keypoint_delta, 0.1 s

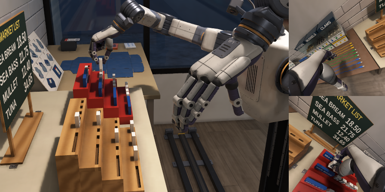R -171 369 1225, -13 99 -2, -99 -13 -11, 7, tips 15 35 124, 24 57 125, 7 58 125, -10 41 57, -22 41 51. L 111 255 519, 0 100 0, 95 0 31, 96, tips 15 12 123, 21 -106 124, 4 -106 125, -13 -107 122, -28 -104 102. Camera 620, 0 39 92, 100 1 0

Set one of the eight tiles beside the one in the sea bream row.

R466475553496499500510501501t502514496i498493497m499494497r500501499l500500500 L500500500
